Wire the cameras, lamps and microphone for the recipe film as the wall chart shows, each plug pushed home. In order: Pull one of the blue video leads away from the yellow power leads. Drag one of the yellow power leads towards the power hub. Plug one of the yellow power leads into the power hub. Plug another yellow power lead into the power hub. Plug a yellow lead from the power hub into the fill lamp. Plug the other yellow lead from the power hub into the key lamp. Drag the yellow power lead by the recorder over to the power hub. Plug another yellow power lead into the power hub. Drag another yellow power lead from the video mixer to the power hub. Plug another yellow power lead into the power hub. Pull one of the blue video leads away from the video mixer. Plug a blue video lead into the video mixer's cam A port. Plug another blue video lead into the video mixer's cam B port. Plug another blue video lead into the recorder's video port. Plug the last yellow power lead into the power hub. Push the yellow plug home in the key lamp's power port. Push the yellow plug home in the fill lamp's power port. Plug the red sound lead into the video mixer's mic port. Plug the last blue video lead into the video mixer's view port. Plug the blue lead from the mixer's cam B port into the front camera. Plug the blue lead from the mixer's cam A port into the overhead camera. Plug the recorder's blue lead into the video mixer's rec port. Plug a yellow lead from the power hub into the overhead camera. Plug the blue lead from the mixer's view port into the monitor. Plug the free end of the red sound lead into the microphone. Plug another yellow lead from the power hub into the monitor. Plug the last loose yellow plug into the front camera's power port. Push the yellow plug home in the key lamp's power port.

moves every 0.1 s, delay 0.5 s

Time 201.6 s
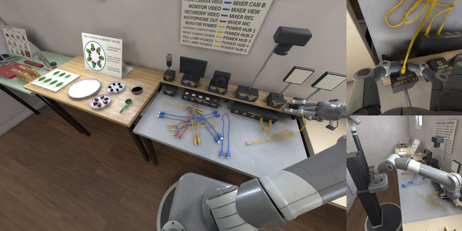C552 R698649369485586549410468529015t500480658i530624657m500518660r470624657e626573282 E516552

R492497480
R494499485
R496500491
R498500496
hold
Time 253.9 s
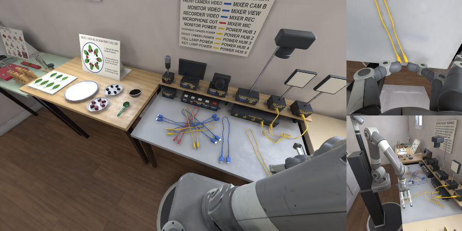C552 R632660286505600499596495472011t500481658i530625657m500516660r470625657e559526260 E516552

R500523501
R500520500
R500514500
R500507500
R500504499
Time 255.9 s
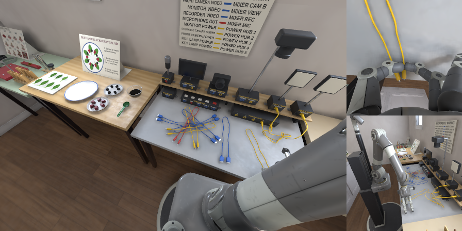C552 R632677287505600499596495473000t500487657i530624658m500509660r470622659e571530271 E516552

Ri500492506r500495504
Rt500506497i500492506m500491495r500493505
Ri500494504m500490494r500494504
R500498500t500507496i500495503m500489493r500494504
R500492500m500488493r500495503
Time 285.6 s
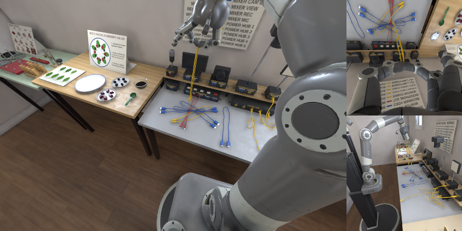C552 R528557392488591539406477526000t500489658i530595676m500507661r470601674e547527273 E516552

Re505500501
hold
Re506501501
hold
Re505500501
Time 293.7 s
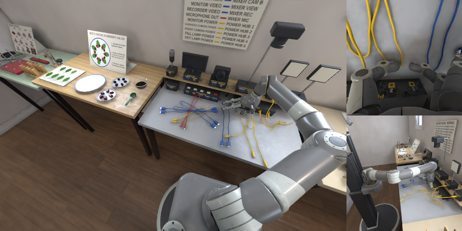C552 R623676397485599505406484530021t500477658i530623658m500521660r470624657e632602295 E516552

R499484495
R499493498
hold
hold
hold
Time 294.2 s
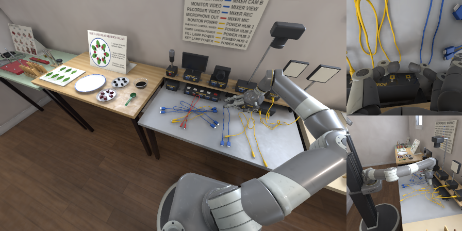C552 R622664393485599505406484530020t500477658i530623659m500521660r470625657e633595292 E516552

hold
Re495488500
Re490476501
Re488474502
Re488476502
Re487476502
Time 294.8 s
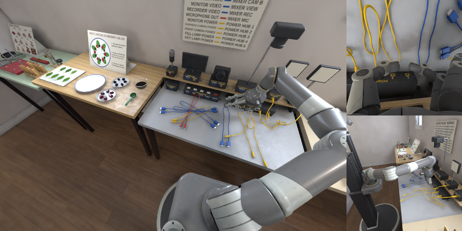C552 R622661392485599505406484530020t500477658i530623659m500521660r470625657e632593290 E516552

Re486477503
Re485478504
Re484479505
Re483480506
Re482481506
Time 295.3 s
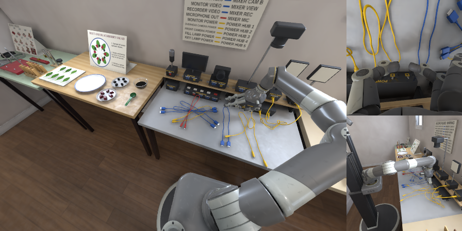C552 R621661392485599504406484530020t500477658i530623659m500521660r470625657e627582291 E516552

Re482483507
Re482484508
Re481485508
Re481486508
Re481488509
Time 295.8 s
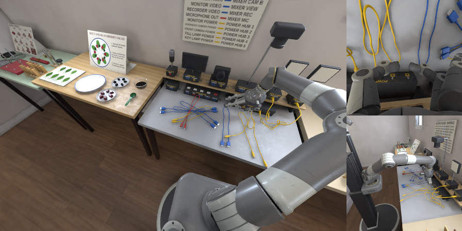C552 R622661392485599505406484530020t500477658i530623659m500521660r470625657e619570294 E516552

Re481489509
Re481490509
Re481491510
Re481492510
Re481494510
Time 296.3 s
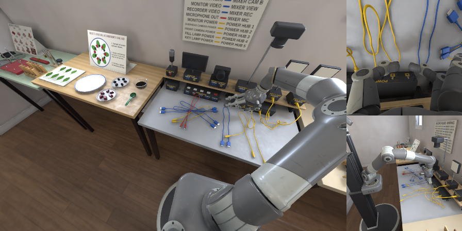C552 R622661392485599505406484530020t500477658i530623659m500521660r470625657e608561298 E516552

Re481495510
Re482495510
Re482496510
hold
hold
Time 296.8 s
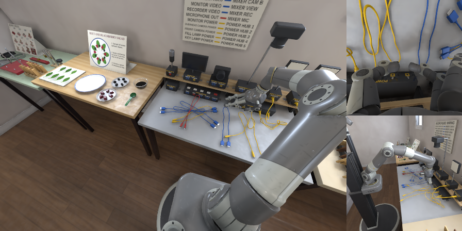C552 R622661392485599505406484530020t500477658i530623659m500521660r470625657e598556304 E516552

hold
R500492499500501500500t500501500i500502498m500499500
R499484498500503500500t500505497i500500499m500492496r500497502
R500477493500508499500t500503500i500502498m500497500r500501500
R500476488500513499500t500506497i500501499m500491496r500498502
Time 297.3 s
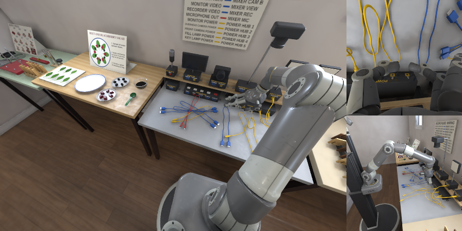C552 R621661392485599505406484530020t500477658i530623659m500521660r470625657e589554309 E516552

R499482483500521500500t500512494i500499500m500482490r500496504e483481485
R498491476499529500500t500501500i500504496m500498500r500500501
R498497470498536499500t500505499i500502498m500493498r500496503
R498499464498542499500t500495504i500505496m500510507r500503497
R497500462499545499500i500505496
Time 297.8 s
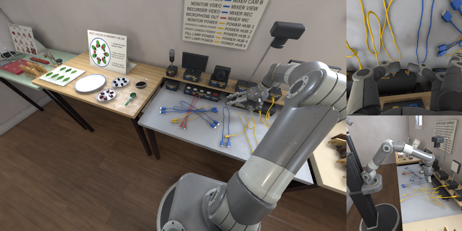C552 R621655391486599506408485536013t500480657i530620661m500516658r470623658e587551306 E516552

R498500462498545499500r500503497
R498499463498545500500i500505495r500503497
R498499463498546500500i500503497m500502500r500503497
R498500462498546500500r500503497
R497500463498545501500
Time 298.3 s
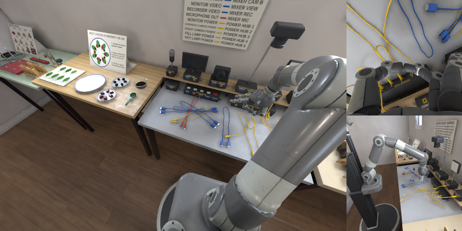C552 R621650376492599511445486582000t500485656i530618663m500508656r470619662e576539295 E516552

R498500463498545501500i500505496
R499500463498546501500r500505496
R498500464498546502500i500503497r500506495
R498500464498545502500
R499501467498541502500r500505496
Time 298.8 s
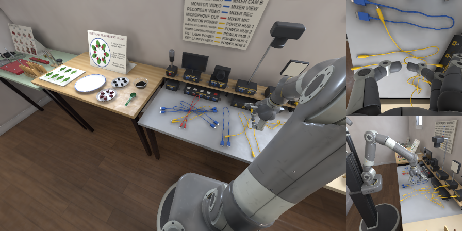C552 R620650355504599511530489595012t500481658i530621660m500516660r470617664e564531282 E516552

R500502472499535502500r500505496
R500509478499527501500r500505496
R499519484499518501500r500503497
R500522491499511500500
R500518496499506500500r500502498
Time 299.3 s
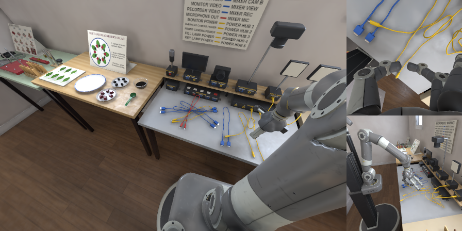C552 R619650334507600504593492537012t500481658i530625657m500517660r470619662e558527271 E516552

R500511498500502500500
hold
hold
R500500500
R500503500
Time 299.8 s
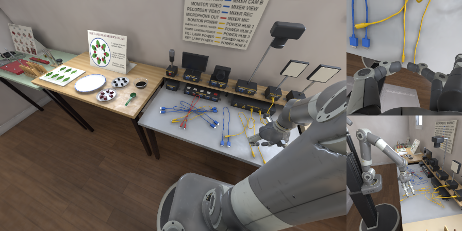C552 R619657323506600500599494491012t500481658i530625657m500517660r470623658e558527270 E516552

R500506500
R500512501
R500519501
R500523500
R500523499
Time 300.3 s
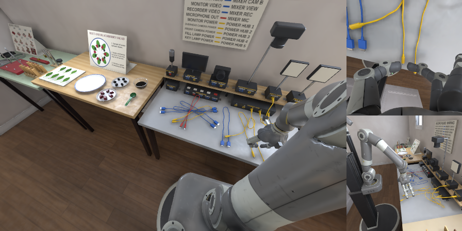C552 R619660323505600500599494489012t500481658i530625657m500517660r470625657e559528272 E516552

R500522500
R500520500
R500514500
R500507500
R500503500
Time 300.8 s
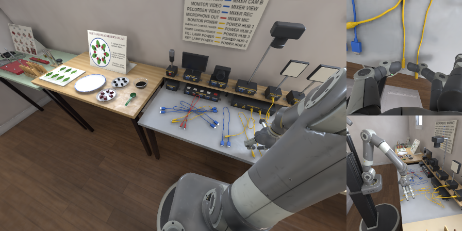C552 R619668323505600499599495489012t500481658i530625657m500517660r470625657e562529278 E516552

hold
hold
Rt500504500m500496500
Rm500495500
Rt500504500
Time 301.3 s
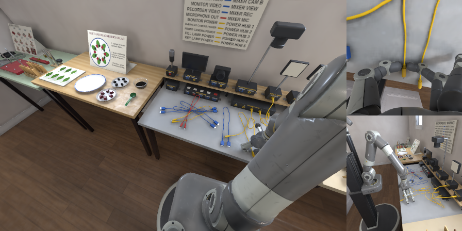C552 R619677323505600499599495489012t500481658i530625657m500517660r470625657e565532285 E516552

Rt500504500m500495500
Rt500503501m500495500
Rt500503501m500495500
Rt500501499i500499501m500496497r500499501
Rt500503499i500496503m500494497r500497503
R500500500t500503498i500495504r500495504
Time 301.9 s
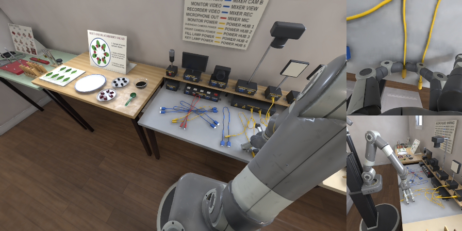C552 R619677323505600500599495489004t500485657i530625657m500512660r470625657e565532285 E516552

R500497500i500495504
R500492500r500498502
R500486500i500498502r500498502
R499483500i500498502m500494497r500497502
R500485500t500504498i500497502r500499501
